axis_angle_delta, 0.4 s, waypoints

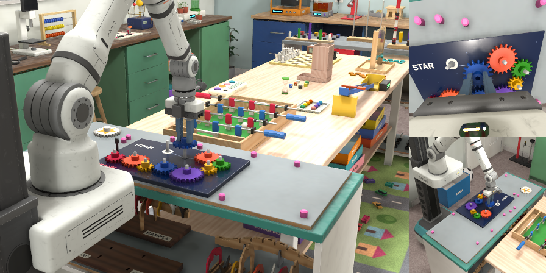R 586 22 93, 1 0 -100, -2 -100 0, 23. Base. Camera -703 -770 637, 82 46 -34, 49 -87 0

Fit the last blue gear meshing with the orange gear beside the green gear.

position: -0.1 0.0 -2.6; gripper: 0.0
base: 0.0 0.0 0.0
